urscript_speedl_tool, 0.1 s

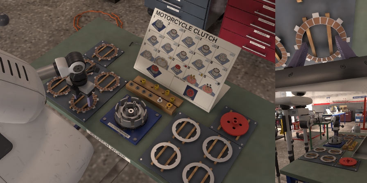R -229 1009 820, 0 100 1, 83 1 -56, 66. Base. Camera 1026, 0 76 65, 100 0 0

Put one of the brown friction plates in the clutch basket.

speedl(in_tool([0.003, -0.003, -0.010, 0.00, 0.00, 0.00]), a=5)
rq_move(93)
set_base([0.000, 0.000, 0.00])
